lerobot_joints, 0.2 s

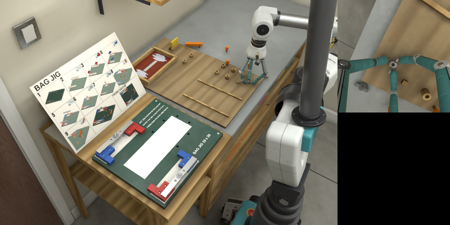R joints 100 105 -82 127 -86 94 -153, 329 -422 23, 0 0 -100, 100 -9 0, 25, tips 0 -19 199, 16 10 199, -16 9 199. Torso joints 196. Base. Camera 56 705 1004, 36 -57 -73, -85 -53 -1
{"j1.pos": 99.7, "j2.pos": 105.2, "j3.pos": -82.0, "j4.pos": 127.1, "j5.pos": -86.4, "j6.pos": 94.3, "j7.pos": -152.8, "grip.pos": 14, "thumb_x.pos": 0.0, "thumb_y.pos": -18.9, "thumb_z.pos": 199.3, "index_x.pos": 16.0, "index_y.pos": 9.6, "index_z.pos": 199.2, "middle_x.pos": -16.2, "middle_y.pos": 9.2, "middle_z.pos": 199.1, "t1.pos": 195.7, "forward.pos": 0.0, "left.pos": 0.0, "turn_left.pos": 0.0}

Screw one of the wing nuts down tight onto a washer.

{"j1.pos": 99.7, "j2.pos": 105.2, "j3.pos": -82.1, "j4.pos": 127.2, "j5.pos": -86.4, "j6.pos": 94.2, "j7.pos": -152.8, "grip.pos": 9, "thumb_x.pos": 0.0, "thumb_y.pos": -13.9, "thumb_z.pos": 199.3, "index_x.pos": 13.0, "index_y.pos": 7.6, "index_z.pos": 199.2, "middle_x.pos": -12.2, "middle_y.pos": 7.2, "middle_z.pos": 199.1, "t1.pos": 195.6, "forward.pos": 0.1, "left.pos": 0.0, "turn_left.pos": 0.0}
